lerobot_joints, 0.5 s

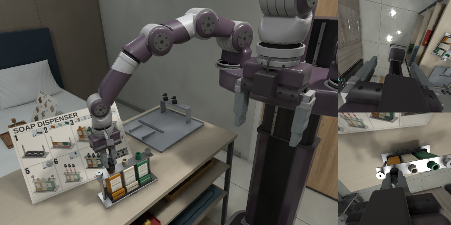R joints 20 69 21 48 0 42 78, 545 -368 166, 0 0 -100, -99 14 0, 20. L joints -9 26 0 99 0 55 9, 468 123 463, 0 0 -100, 0 -100 0, 94. Torso joints 921. Base. Camera 854 261 692, -62 -64 -45, -70 71 -4
{"right_j1.pos": 20.2, "right_j2.pos": 69.1, "right_j3.pos": 20.6, "right_j4.pos": 47.8, "right_j5.pos": -0.3, "right_j6.pos": 42.3, "right_j7.pos": 78.0, "right_grip.pos": 21, "left_j1.pos": -9.2, "left_j2.pos": 25.8, "left_j3.pos": 0.5, "left_j4.pos": 98.7, "left_j5.pos": 0.0, "left_j6.pos": 55.1, "left_j7.pos": 9.2, "left_grip.pos": 100, "t1.pos": 920.6, "forward.pos": 0.0, "left.pos": 0.0, "turn_left.pos": 0.0}

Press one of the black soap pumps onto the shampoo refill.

{"right_j1.pos": 20.2, "right_j2.pos": 68.2, "right_j3.pos": 20.9, "right_j4.pos": 48.5, "right_j5.pos": -0.2, "right_j6.pos": 42.3, "right_j7.pos": 77.9, "right_grip.pos": 0, "left_j1.pos": -9.2, "left_j2.pos": 25.2, "left_j3.pos": 0.6, "left_j4.pos": 99.3, "left_j5.pos": 0.0, "left_j6.pos": 54.9, "left_j7.pos": 9.2, "left_grip.pos": 100, "t1.pos": 921.0, "forward.pos": 0.0, "left.pos": 0.0, "turn_left.pos": 0.0}
